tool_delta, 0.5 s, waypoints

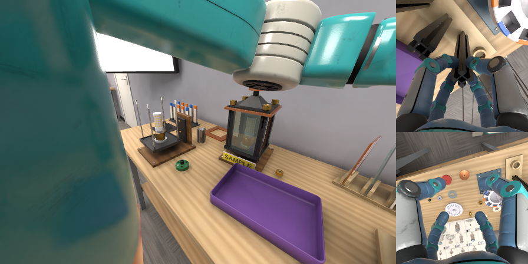R 344 -26 -261, 1 100 0, 32 0 95, 60, tips 0 -36 123, 36 0 123, 0 37 123, -37 0 123. L 328 196 41, 0 100 1, 68 1 -73, 18, tips 0 16 123, 15 0 124, 0 -15 124, -15 0 124. Base. Head 57 24. Camera 1125, 0 41 91, 100 0 0

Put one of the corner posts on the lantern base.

R500500500500500500499t500501500i500500500m500500500r500500500 L500500480500500500482t500475484i467500473m500535473r532500475 B500500500
